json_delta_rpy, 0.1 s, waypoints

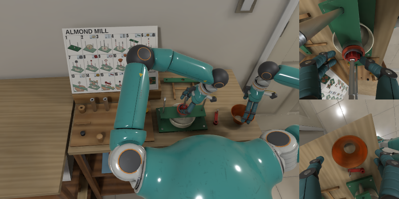R 383 -309 91, 0 1 -100, -94 34 0, 126, tips 0 -73 146, 12 71 146, -12 71 146. L 408 -21 109, 20 38 -90, -95 30 -9, 56, tips 0 33 144, 12 -41 147, -12 -40 147. Base. Camera -191 207 890, 63 -8 -77, -9 -100 2

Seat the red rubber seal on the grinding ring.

{"right": {"position": {"x": 0.6, "y": 0.7, "z": 0.2}, "thumb": {"thumb_x": 0.0, "thumb_y": 0.6, "thumb_z": 0.1}, "index": {"index_x": 0.0, "index_y": 0.5, "index_z": -0.4}, "middle": {"middle_x": 0.0, "middle_y": 0.4, "middle_z": -0.1}}, "left": {"position": {"x": -3.5, "y": 3.1, "z": -15.5}, "rotation": {"roll": -0.5, "pitch": -1.0, "yaw": -0.4}, "grip": 0.72, "thumb": {"thumb_x": 0.0, "thumb_y": 35.6, "thumb_z": -0.1}, "index": {"index_x": 0.0, "index_y": 1.0, "index_z": -0.4}, "middle": {"middle_x": 0.0, "middle_y": -0.4, "middle_z": 0.0}}, "base": {"forward": 0.1, "left": 0.2, "turn_left": 0.0}}
